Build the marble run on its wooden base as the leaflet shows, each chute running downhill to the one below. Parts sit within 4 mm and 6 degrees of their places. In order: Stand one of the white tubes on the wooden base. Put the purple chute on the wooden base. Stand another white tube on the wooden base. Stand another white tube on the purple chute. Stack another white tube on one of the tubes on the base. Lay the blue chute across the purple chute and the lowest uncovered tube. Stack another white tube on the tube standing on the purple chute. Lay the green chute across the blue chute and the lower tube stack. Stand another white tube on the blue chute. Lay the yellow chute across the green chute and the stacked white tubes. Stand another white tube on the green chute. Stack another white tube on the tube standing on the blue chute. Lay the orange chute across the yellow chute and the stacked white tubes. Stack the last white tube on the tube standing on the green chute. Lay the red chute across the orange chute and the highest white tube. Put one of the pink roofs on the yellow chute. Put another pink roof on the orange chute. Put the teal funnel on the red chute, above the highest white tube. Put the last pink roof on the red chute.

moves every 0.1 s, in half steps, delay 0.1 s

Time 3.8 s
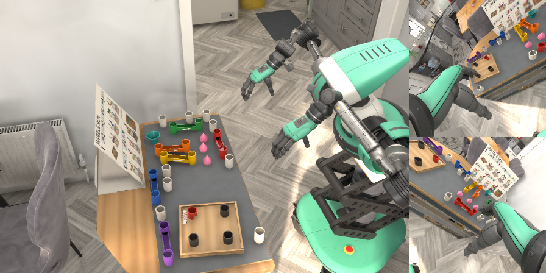C540 R545743603501600500403501477096t515488623i521606624m504606625r487607622l472604602e605714684 L562727504501600500597499522096t515512623i521394624m504394625r487393622l472396602e631715446

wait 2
Li501500500r500511501l500502501
Li502500500m501500500r500542494l502524507
Lm502500500r502564467l506554496
Li502500500r503553448l507562468
Lr502525452l504540454
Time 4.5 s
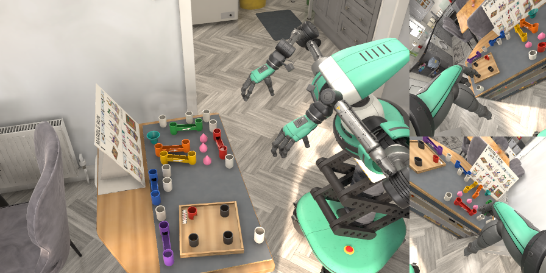C540 R545743603501600500403501477096t515488623i521606624m504606625r487607622l472604602e605714684 L562727504501600500597499522096t515512623i523394624m505394625r488448605l476435606e631715446

Ll502513464
hold
Lr500500498
Lr500500499l501500498
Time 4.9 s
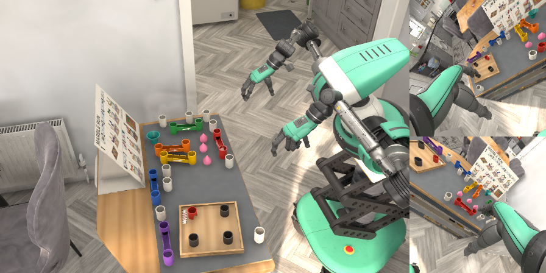C540 R545743603501600500403501477096t515488623i521606624m504606625r487607622l472604602e605714684 L561727504501600500597499522096t515512623i524395624m506394625r490460567l479461563e631715446

Ri501500500r500489501l500498501
Ri502500500m501500500r500458494l502476507 Ll500500498
Rm502500500r502436467l506446496 Ll500500498
Rm502500500r503447447l507438468
Ri501500500r502475452l504460454 Ll500500498
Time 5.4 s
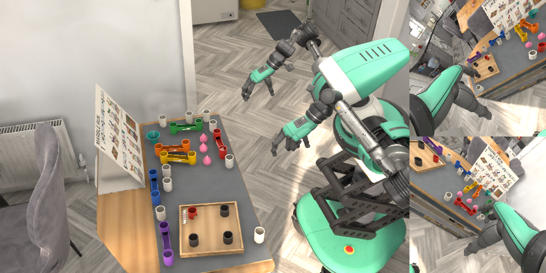C540 R545743603501600500403501477096t515488623i523605624m505606625r488552605l476565606e605714684 L561727504501600500598499522096t515512623i524395624m506394625r490460566l478461561e631715446

hold
Rl501500485
Rr500500498l501500497
Rl501500498
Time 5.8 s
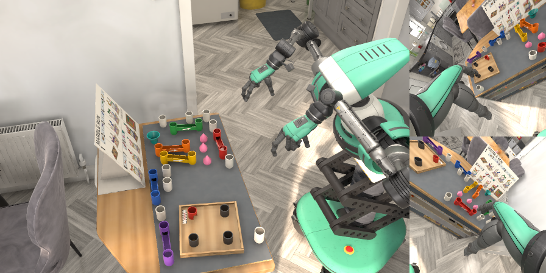C540 R545743603501600500403501477096t515488623i524605624m506606625r490540567l478539563e605714684 L561727504501600500598499522096t515512623i524395624m506394625r490460566l478461560e631715446

R499498504
R498496513498502501500r500500499l500500498
R497496520l500500498e510518509
R497496527496502501500e515522512
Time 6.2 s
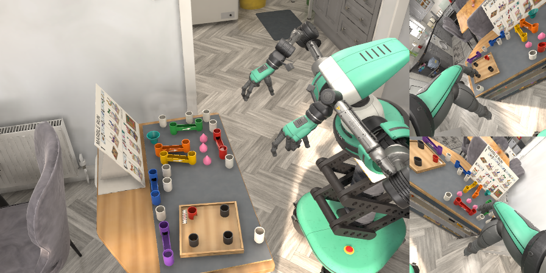C540 R545742605501600499403500478096t515488623i524605624m506606625r490540566l479539561e605717685 L561727504501600500598499522096t515512623i524395624m506394625r490460566l478461559e631715446

R498494530496502499500e514530514
R498494530496502499500e508538516
R497498529496500499500e503544514
R497500527494496500500e500550511
